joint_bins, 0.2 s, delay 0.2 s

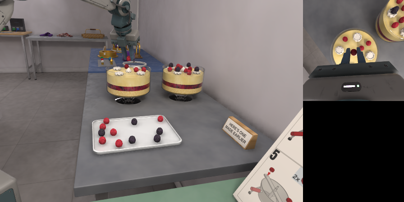R joints 14 33 6 70 7 54 -24, 731 -91 199, 43 8 -90, 19 -98 0, 20. Torso joints 467. Base. Camera -53 -604 360, 83 42 -37, 46 -89 4

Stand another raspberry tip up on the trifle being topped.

128 129 128 127 128 128 128 45 128 128 128 128
